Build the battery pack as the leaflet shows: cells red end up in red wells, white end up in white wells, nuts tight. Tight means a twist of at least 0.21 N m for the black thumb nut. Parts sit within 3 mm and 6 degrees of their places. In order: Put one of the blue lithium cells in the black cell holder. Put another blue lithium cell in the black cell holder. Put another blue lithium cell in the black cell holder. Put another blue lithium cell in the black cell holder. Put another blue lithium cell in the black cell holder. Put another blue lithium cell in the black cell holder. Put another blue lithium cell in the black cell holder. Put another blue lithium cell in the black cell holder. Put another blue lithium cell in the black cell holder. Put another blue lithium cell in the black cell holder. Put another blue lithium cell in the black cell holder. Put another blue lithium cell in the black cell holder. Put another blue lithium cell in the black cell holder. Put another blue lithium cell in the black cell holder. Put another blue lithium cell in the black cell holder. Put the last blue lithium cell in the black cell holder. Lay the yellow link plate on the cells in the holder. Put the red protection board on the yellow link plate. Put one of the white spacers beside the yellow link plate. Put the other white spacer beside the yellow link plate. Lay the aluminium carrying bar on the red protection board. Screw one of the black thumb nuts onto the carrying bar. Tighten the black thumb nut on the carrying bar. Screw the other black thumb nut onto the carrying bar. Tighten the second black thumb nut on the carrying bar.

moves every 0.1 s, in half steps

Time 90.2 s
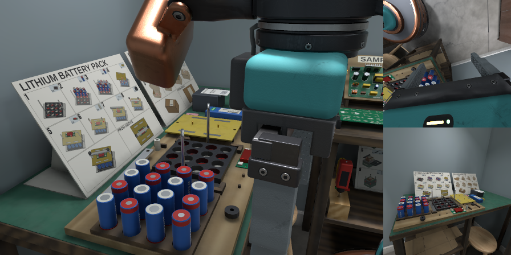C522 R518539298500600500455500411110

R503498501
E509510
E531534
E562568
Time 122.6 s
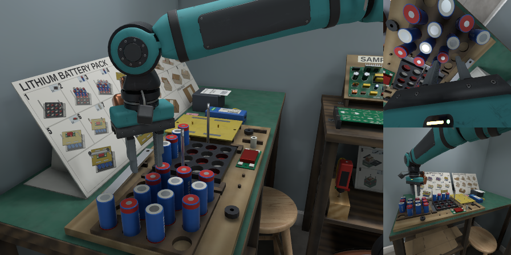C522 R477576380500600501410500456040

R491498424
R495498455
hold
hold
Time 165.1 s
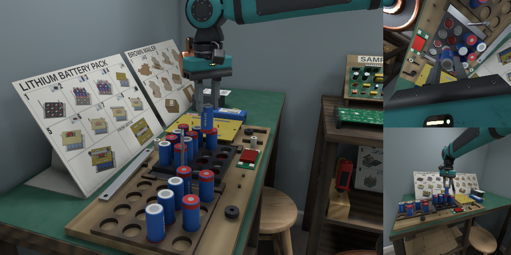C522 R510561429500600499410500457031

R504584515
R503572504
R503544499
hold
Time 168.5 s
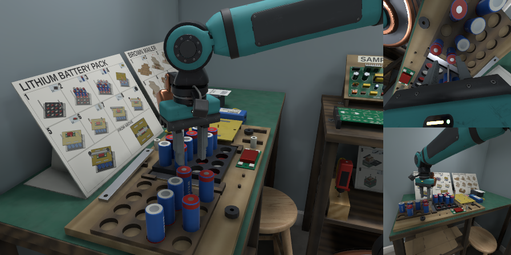C522 R500576389500600501410501457040

R446500427
R464498451
hold
hold
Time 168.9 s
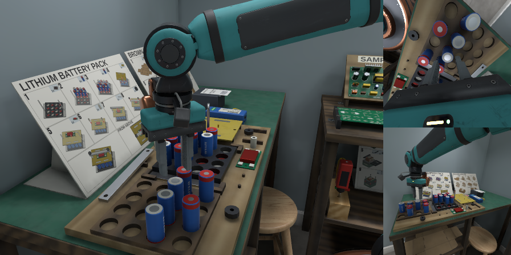C522 R492576379500600501410501457040

R501496498
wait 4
R501496503
hold
hold
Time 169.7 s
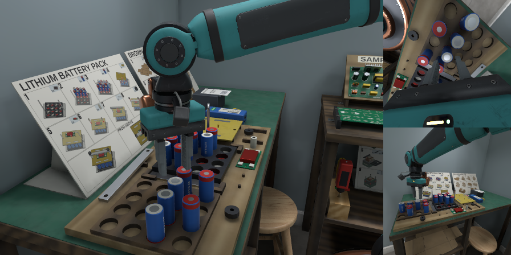C522 R492576379500600500410500457040

hold
R504516500
R504536500
R504548500
R502544501
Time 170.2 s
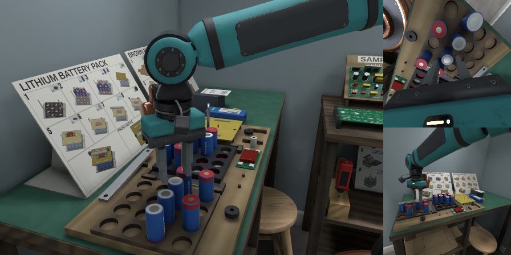C522 R492579379500600500410500457040

R502530501
hold
hold
R503498499499500502484
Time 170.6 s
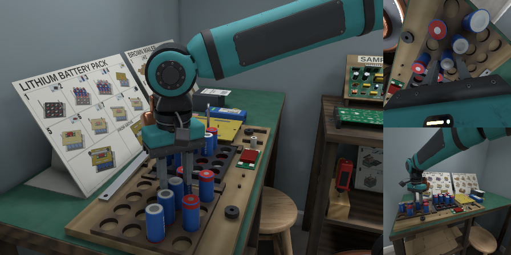C522 R492584379500600500410500457040

hold
hold
R502498501500500500500
R502494501
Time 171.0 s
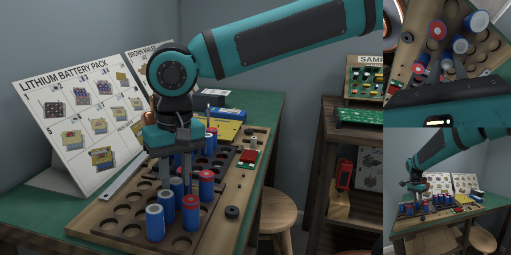C522 R492584379500600500410500457031

R502474501
R504450502
R504428502
R504416502
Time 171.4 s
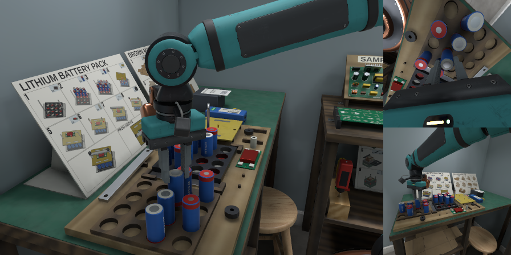C522 R492578379500600500410500457031

R507400508500498500500
R515388520500494500500
R535408552500486500500
R551442586500480500500
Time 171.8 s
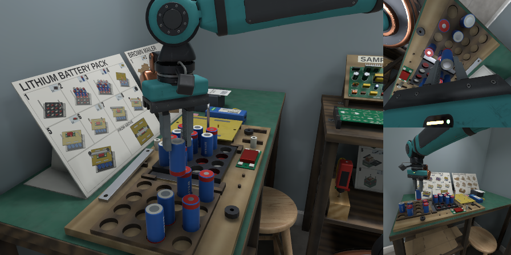C522 R494562382500600500411500454031

R561474611500474500500
R559490623500472500500
R539506623500472500500
R518522616503476499500
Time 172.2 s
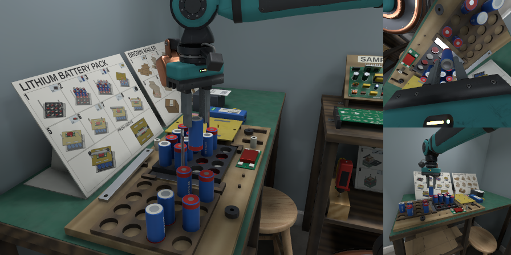C522 R503559401500600499420499441031

R503554584503484500500
R500580548
R502588517
R503576503500498500500
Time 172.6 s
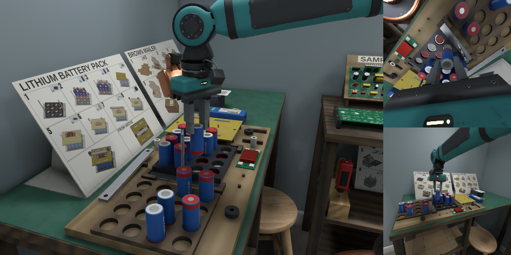C522 R503571412500600500424500435031

R503548500
hold
hold
hold
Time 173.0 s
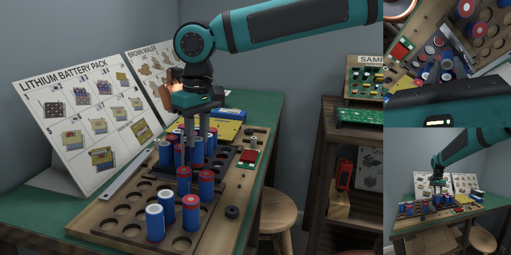C522 R503577412500600500424500435031

hold
R500510500
R498522499
R498532499
R501530498
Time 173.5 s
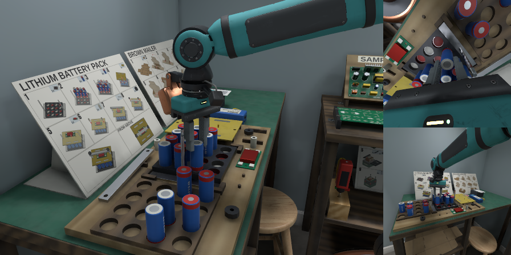C522 R503580412500600500424500435031

R503520500
hold
hold
hold
